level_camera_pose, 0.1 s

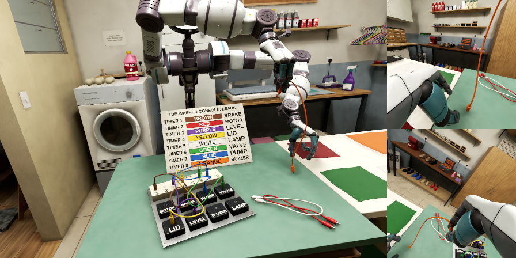R 314 148 780, 4 100 1, 11 1 -99, 0, tips 20 44 153, 26 70 155, 9 56 79. L 451 467 840, -36 80 -48, -70 11 70, 29, tips 21 -24 153, 22 -92 155, 9 -54 93. Base. Camera 536, -2 35 94, 100 7 0
R578537445504600501511501401000t500500500i500500500m500500500 L613617460464580452430511570029t500500500i500500500m500500500 B500500500

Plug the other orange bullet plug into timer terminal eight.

R579537445t505521493i502479492 L610618458467578447427514567019t500492500i500505500
